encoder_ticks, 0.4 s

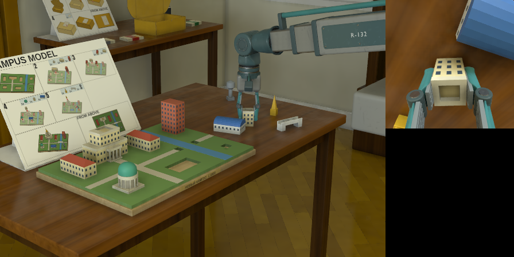R joints 4 78 58 59 0 -78 -131, 612 -44 31, 0 0 -100, 80 60 0, 33. Torso joints 690. Base. Camera -451 1509 646, 60 -73 -33, -77 -64 0
2098,2934,58,59,2045,1160,553,33,690,0,0,2048

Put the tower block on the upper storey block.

2098,2942,57,59,2045,1152,553,23,690,0,0,2048
